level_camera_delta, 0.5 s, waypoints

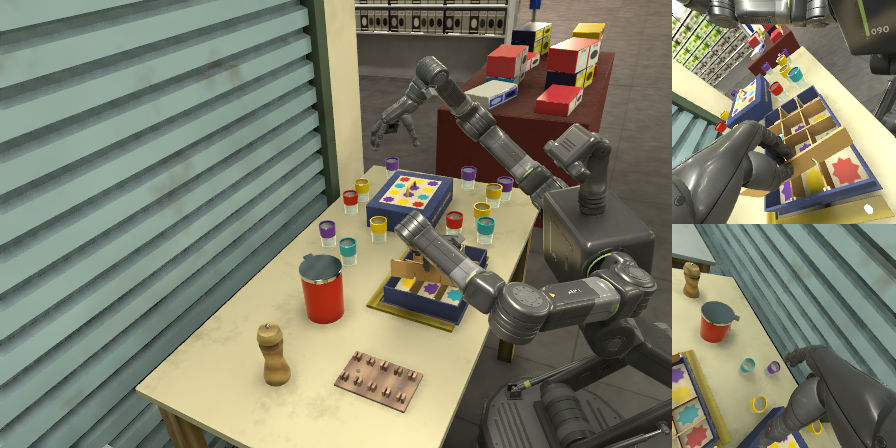R 129 580 1363, 0 100 0, -100 0 -1, 96, tips 15 -12 123, 23 106 124, 6 106 125, -10 40 66, -21 39 60. L 185 828 1098, 2 100 6, -33 6 -94, 0, tips 15 -41 124, 24 -54 125, 7 -54 125, -11 -42 56, -22 -42 51. Base. Camera 970, -4 52 85, 100 8 0

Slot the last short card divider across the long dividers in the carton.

R500500500t500500500i500500500m500500500r500500500l500500500 L512513539500519500500t502483493i498508497m499508496r500500500l501500500 B500500500
